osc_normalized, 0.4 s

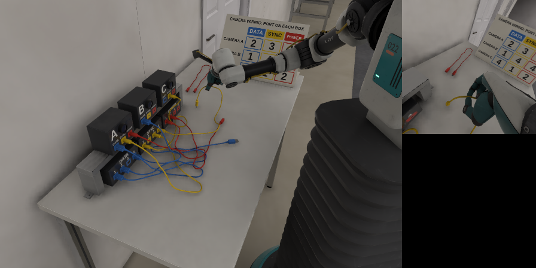R 348 -605 98, 28 -12 -95, -40 -92 0, 0, tips 18 37 106, 19 52 108, 7 45 63, -10 43 56, -22 42 51. Base. Camera 581 479 722, -15 -77 -62, -98 18 1

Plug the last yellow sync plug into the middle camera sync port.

[-0.266, 0.048, -0.310, -0.025, -0.047, 0.092, 1.00, 0.000, 0.000, 0.000, 0.000, 0.000, 0.000, 0.000, 0.000, 0.000, 0.000, 0.000, 0.000, 0.000, 0.000, 0.000, 0.000, 0.000, 0.000]
